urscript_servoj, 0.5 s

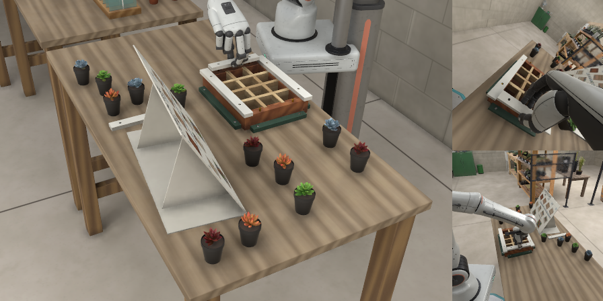R joints -30 -1 127 25 67 -125, 330 307 82, 0 -2 -100, -36 93 -2, 23, tips 22 42 177, 34 86 178, 9 86 178, -15 61 79, -31 60 72. Torso joints 457. Base. Camera 580 1884 914, -11 -79 -60, -99 13 1
servoj([-0.5207, -0.0193, 2.2092, 0.4442, 1.1755, -2.1781])
rq_move(213)
set_thumb([0.022, 0.042, 0.177])
set_index([0.034, 0.086, 0.178])
set_middle([0.009, 0.086, 0.178])
set_ring([-0.015, 0.061, 0.079])
set_little([-0.031, 0.060, 0.072])
set_torso([0.457])
set_base([0.000, 0.000, 0.0000])

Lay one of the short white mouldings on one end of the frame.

servoj([-0.5184, -0.0060, 2.2138, 0.4590, 1.1635, -2.1937])
rq_move(240)
set_thumb([0.023, 0.061, 0.172])
set_index([0.032, 0.077, 0.175])
set_middle([0.009, 0.077, 0.174])
set_ring([-0.014, 0.060, 0.079])
